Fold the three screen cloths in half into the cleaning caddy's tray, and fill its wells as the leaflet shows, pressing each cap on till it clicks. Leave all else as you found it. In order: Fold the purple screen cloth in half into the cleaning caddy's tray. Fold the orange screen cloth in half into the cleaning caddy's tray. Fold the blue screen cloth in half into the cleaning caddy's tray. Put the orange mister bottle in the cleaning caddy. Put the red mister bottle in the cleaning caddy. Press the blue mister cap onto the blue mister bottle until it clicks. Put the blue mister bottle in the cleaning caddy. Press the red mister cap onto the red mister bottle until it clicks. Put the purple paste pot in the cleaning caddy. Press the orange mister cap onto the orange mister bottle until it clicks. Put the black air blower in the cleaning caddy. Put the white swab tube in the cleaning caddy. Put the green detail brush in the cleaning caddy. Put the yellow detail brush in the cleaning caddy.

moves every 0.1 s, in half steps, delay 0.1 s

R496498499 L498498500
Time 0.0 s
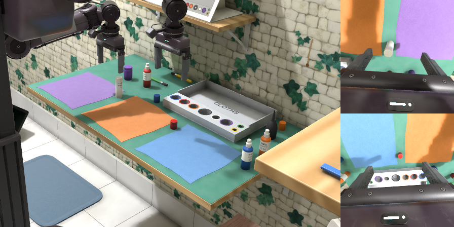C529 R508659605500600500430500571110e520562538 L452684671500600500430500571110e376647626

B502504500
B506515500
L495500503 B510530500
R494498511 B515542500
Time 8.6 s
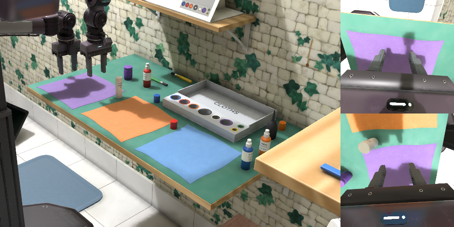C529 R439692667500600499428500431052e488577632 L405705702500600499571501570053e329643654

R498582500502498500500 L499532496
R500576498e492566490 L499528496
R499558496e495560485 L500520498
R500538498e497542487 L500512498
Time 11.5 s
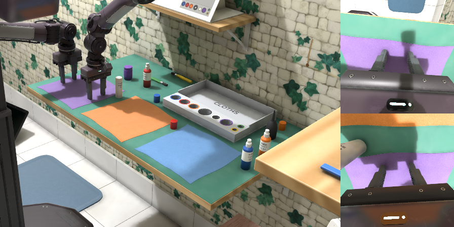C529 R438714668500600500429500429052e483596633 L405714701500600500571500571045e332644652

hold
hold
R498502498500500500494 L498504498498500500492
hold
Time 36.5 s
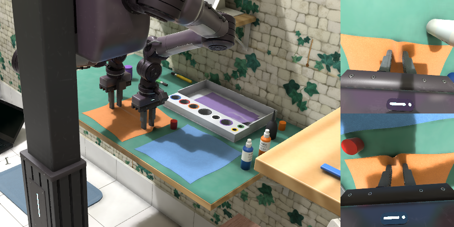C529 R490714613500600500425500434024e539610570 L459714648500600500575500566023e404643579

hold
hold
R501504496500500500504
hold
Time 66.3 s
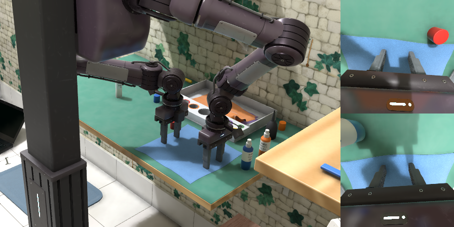C529 R544714559500600500429500430050e572594511 L511714594500600500571500570049e421647598

R498502500500500500491 L498506500500500500493
hold
hold
L498506502500500500504
hold
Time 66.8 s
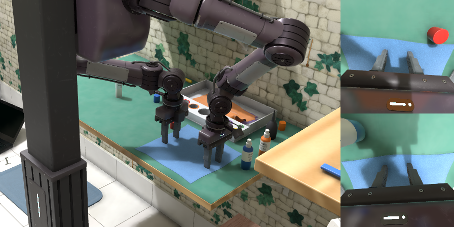C529 R544714559500600500429500430042e572594511 L511714594500600500571500570043e421647598

hold
R500502500500500500494 L496506501498500500493
hold
L496506499500500500500
hold
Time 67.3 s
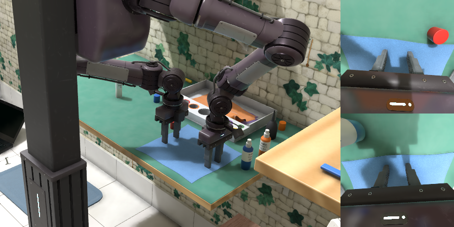C529 R544714559500600500429500430036e572594511 L511714594500600500571500570043e421647598

hold
L496506501
R498502500500500498494 L496506501500500500493
Re502496509
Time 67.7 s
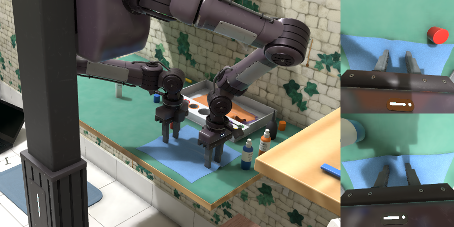C529 R544714559500600500429500430036e572594511 L511714594500600500571500570037e421647598

R500502500500500500500
hold
hold
hold
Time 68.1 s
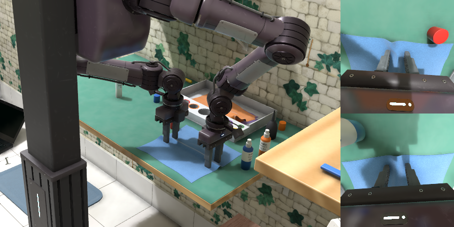C529 R544714559500600500429500430031e572594512 L511714594500600500571500570030e421647598

R498502500500500500492 L496506501500500500493
hold
hold
hold
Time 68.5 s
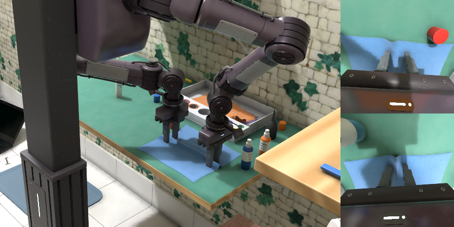C529 R544714559500600500429500430023e572594512 L511714594500600500571500570026e421647598

R498502500500500500494 L496506501500500500493
hold
hold
hold
R498502500500500500493 L496506501500500500493
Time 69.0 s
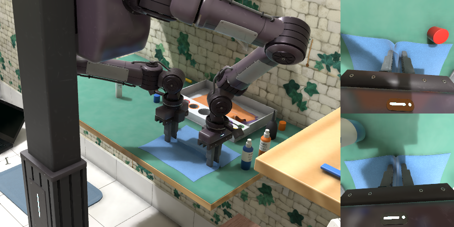C529 R544714559500600500429500430018e572594512 L511714593500600500571500570018e421647598

hold
hold
hold
R500502500500500500496 L496506501500500500495
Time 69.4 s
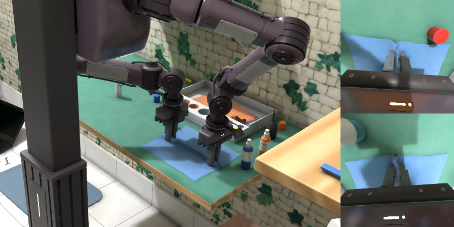C529 R544714559500600500429500430011e572594512 L511714593500600500571500570012e421647598

hold
R500502500500500498503
hold
R498502500500500500495
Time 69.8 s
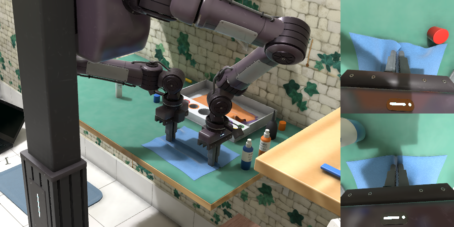C529 R544714559500600500429500430005e572594512 L511714593500600500571500570006e421647598

hold
hold
hold
hold
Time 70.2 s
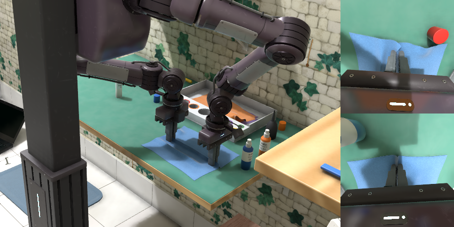C529 R544714560500600500429500430002e572594512 L511714593500600500571500570006e421647598

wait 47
R498500500 L496502501
R498494500 L496498501
R498488498 L496490501
R498482498 L496482501500500500495
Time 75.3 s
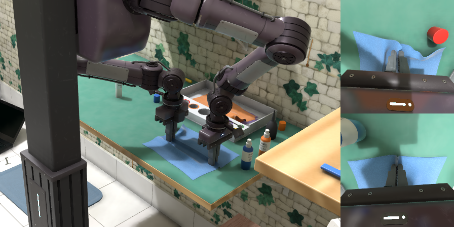C529 R544714560500600500429500430002e572594511 L511714594500600500571500570005e421647598

R498478500 L496478501
R498476500 L498478500
R498476500 L498478500
R498480500 L498480502
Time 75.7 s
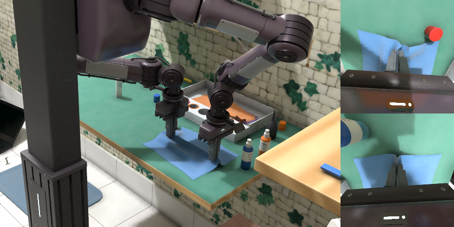C529 R544710559500600500429500430002e572591509 L511710594500600500571500570004e420647598

R498488500 L496488501
hold
hold
hold
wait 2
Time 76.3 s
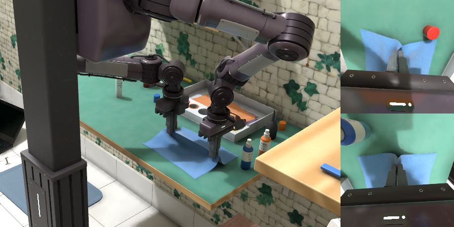C529 R544707559500600500429500430002e573590508 L511707594500600500571500570002e420647597

hold
R498498500
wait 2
R498490500500500498500 L498490500
R498480500503500497500 L498480500502500498500
R500470500503500495500 L498470502505500497500
R500460500505500495500 L498460502505500495500e495500523
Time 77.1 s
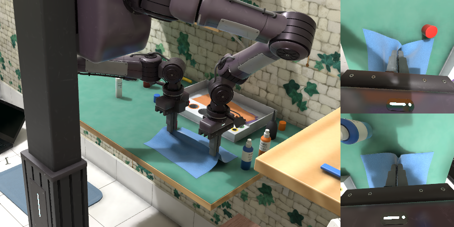C529 R544704560501600502429502430002e573589507 L511704594501600501571498570002e420647597

R498454502506500493500 L500454502506500493500
R499452504506500491500 L497452503508500493500
R501452506508500492500 L498452508510500492500
R502452511510500492500 L502452511510500490500
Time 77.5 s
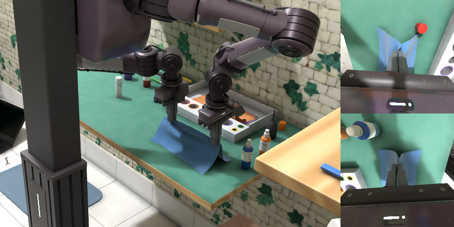C529 R544694560507600507429509430002e573585502 L511694594506600506571491570002e418647603

R501452513511500488500e499480485 L501452515510500490500
R501452515511500486500 L502452517513500488500
R502454517513500486500 L502454519513500486500
R502454521513500486500 L502454521513500486500
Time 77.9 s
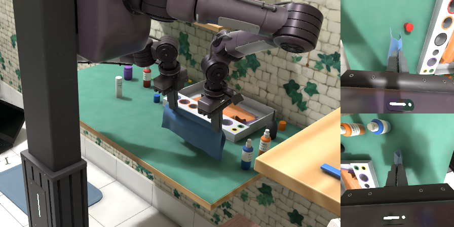C529 R545684563515598515430521431002e572581497 L512684597515598515570479568002e418646613

R502456521513500486500 L502456521513500486500
R502458519511500486500 L500460520513500486500
R501466515510500490500 L501468516510500490500
R500478510508500493500 L500478510508500493500
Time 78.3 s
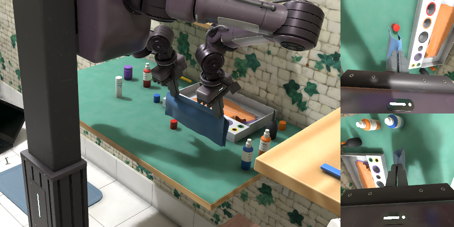C529 R546674568524594524433534434002e572579495 L513675602525594524567465566002e419642624

R499490504503502495500 L499488504
R498496500
hold
hold
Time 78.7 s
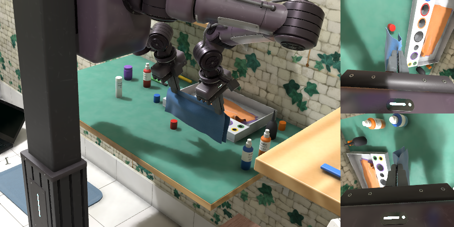C529 R546672569527593526434538435002e572579495 L513673603527593526566463565002e420641628

hold
hold
hold
hold
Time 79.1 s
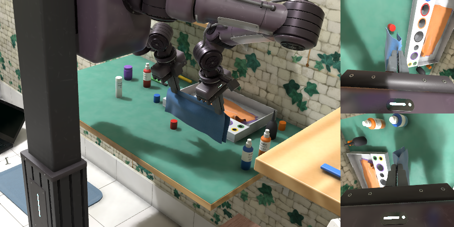C529 R546672568527593526434538435002e572579495 L513673603527593526566463565002e420641628

hold
hold
hold
hold
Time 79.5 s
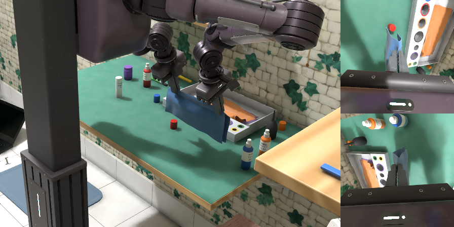C529 R546672569527593526434538435002e572579495 L513673603527593526566463565002e420641628

hold
hold
hold
hold
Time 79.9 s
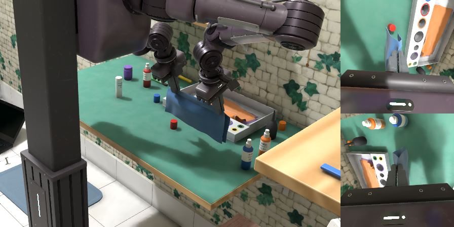C529 R546672568527593526434538435002e572579495 L513673603527593526566463565002e420641628

hold
hold
hold
hold
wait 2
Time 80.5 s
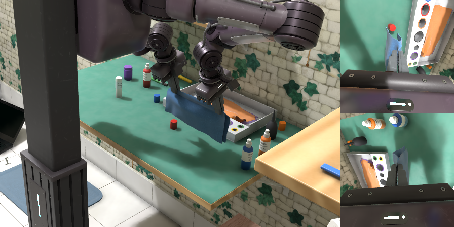C529 R546672568527593526434538435002e572579495 L513673603527593526566463565002e420641628

hold
R498498508500500498500 L498500508502500498500
R501498516503500497500 L500498518503500497500
R502500529505500495500 L502498529505500495500
R504498540506500493500 L502498539506500493500
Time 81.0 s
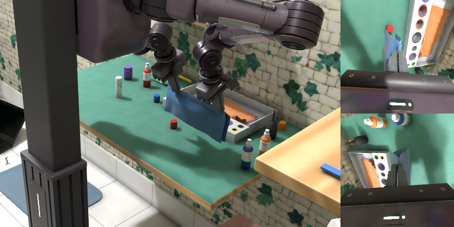C529 R547672571528592528434539436002e572579497 L514673605528592527566461564002e419641628

R505498550508500492500e509504551 L505500552508500492500
R508498559510500490500e509502555 L507500561510500490500
R509498563510500490500 L508498565512500490500
R510496566511500488500 L508498567510500490500
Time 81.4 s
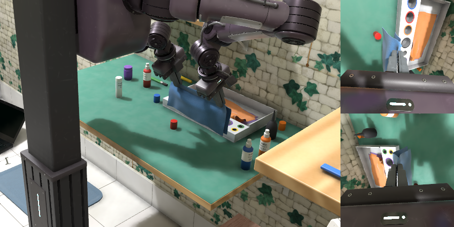C529 R549672583534588533437548438002e574580507 L516673617534588533563453562002e415638633

R508496567511500488500 L508498567511500488500
R508496567511500488500 L506498567513500488500
R508498565511500488500 L508496567513498488500
R510498566513500488500 L510498568511498488500
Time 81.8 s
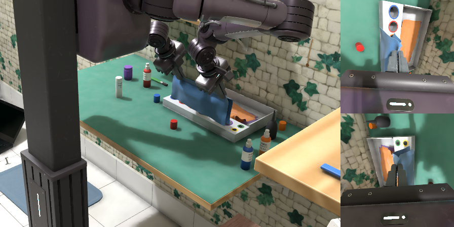C529 R551672598541582540442557443002e574583519 L518673632541582540559443557002e411634639

R514496567513500488500e494502546 L512498566511500488500
R519496563511500488500e494496548 L517498563513502488500
R528498559511500488500 L526500559513500488500
R538502553513500488500 L537502555511500488500
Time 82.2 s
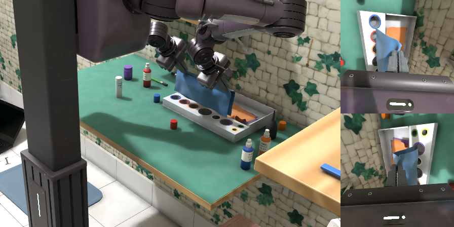C529 R555672613548574547447567448002e573584530 L522673647548574547553433552002e409629644

R547502547513500488500 L545502549511500488500
R550502544513500488500 L548504543513500488500
R552502542513498488500e496476530 L550504542513500488500
R550502542511498488500e492480535 L550504542510500490500e541502501
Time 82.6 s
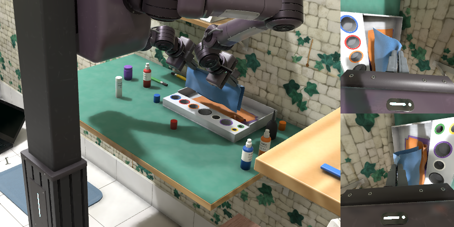C529 R566673624554566553453575454002e573582535 L533674658554566553547425546002e415627649

R550502544510500490500e490492535 L548504543510500490500e540506496
R550506542508500492500 L546506543508500490500
R548510541506500493500e492518519 L546510541506500493500
R546514541e490528516 L544516540
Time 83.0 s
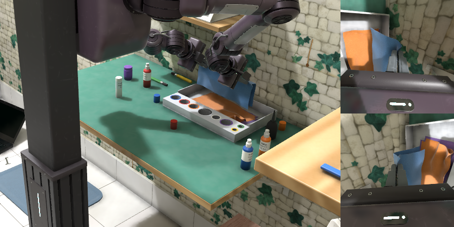C529 R577675634558558557459581459002e571580542 L544675668558558557541419541002e423627649

R545518538 L543518538
R541520536 L539518537500500502500
R534516530500500502500 L532516532
R525512524 L524514524498500502500
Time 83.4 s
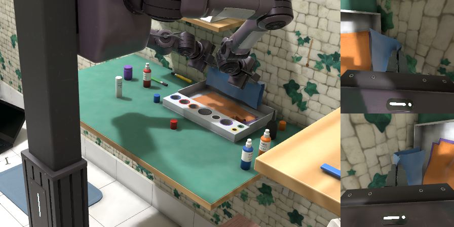C529 R587679643558557557459582460002e568585546 L554679677558558557542418540002e432628647

R519508516498500502500 L517510516
R510506508 L510506508
R500504498498500502500 L498504498498500502500
R490506488495500505500 L488506489495500505500
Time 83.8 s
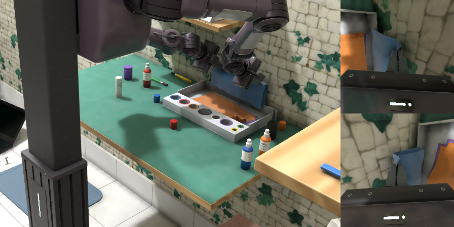C529 R590681647557559557458581458002e567587549 L557682681558559556542419541002e437628645

R482512478492500508500 L480512479492500508500
R475518472489502512500 L473518474489498512500
R471524471487502514500e498504502 L471524473487500514500
R473526474485500513500 L471528473486500515500
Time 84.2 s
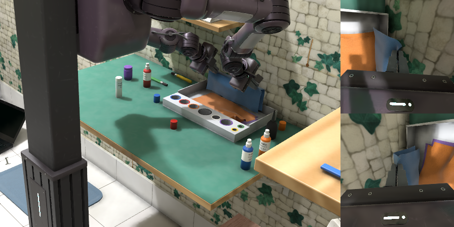C529 R586685642553567552452574453002e567588547 L553686676553567552548426547002e435629644

R475528474485500513500 L473528474484500515500
R475532472484500515500 L475530474485500513500
R475530474484500515500 L475532476487500514500
R477530475485500513500 L475532476486500515500
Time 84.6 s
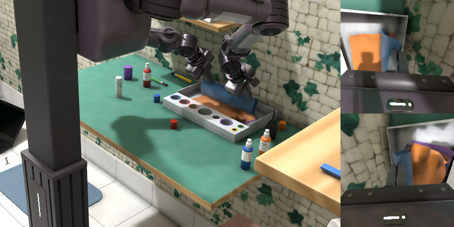C529 R580692637545578544444563445002e567589547 L547692671545578544555437554002e433632641

R476534476485500513500 L476532476484500515500
R478534479487500514500 L478534479484498515500
R481534482486500515500 L480536481486498515500
R481536482484500515500 L481536484487500514500
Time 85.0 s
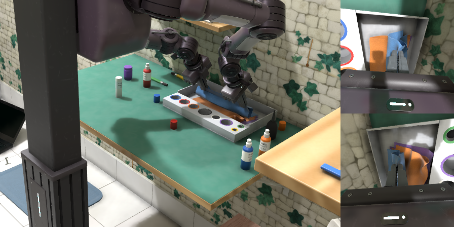C529 R576700632536586535438550439002e566592548 L543700666535587535562450561002e435635637

R483536482485500513500 L483536484487500514500
R485536484487500512500 L485534486487500514500
R490526490490500510500 L490526492490500510500
R493518492492500507500 L493518494494500507500
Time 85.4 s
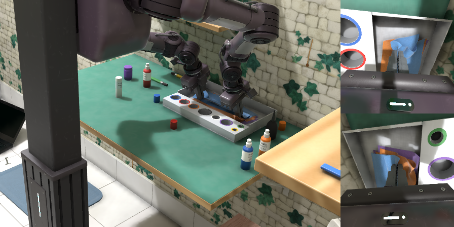C529 R573708629527593526434537435002e563596551 L540708663527593526566463565002e439636633

Re491504514 L493510496
L496502499500500502500
R498498498
hold
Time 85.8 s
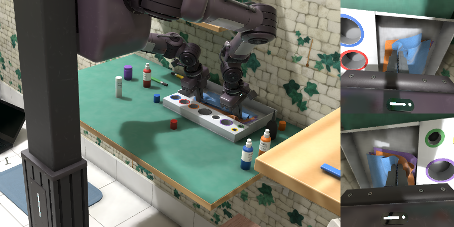C529 R572709629525594524433535434002e562597552 L539710663525594524567466566002e441636632

R498500498500500500522 L496498499500500500522
hold
hold
L498500502
hold
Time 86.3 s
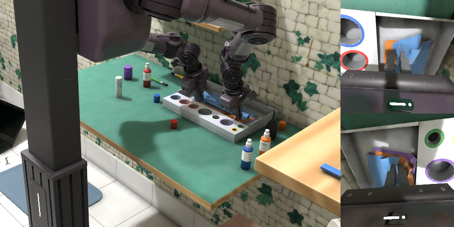C529 R572710628525594524433535434013e562597552 L539710663525594524567466566017e440636632

hold
hold
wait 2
R497490497 L497492495
R495480497 L495482495502500498500
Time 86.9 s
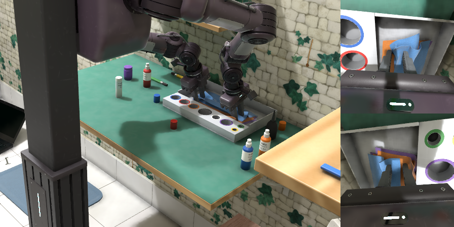C529 R572710628525594524433535434024e562597552 L539710663524594524567466566024e441636632

R495468495503502497500 L493470492
R492462488 L490460488503500497500
R486460481502500498500 L485460482
R481462475502500498504 L480464477500500500504
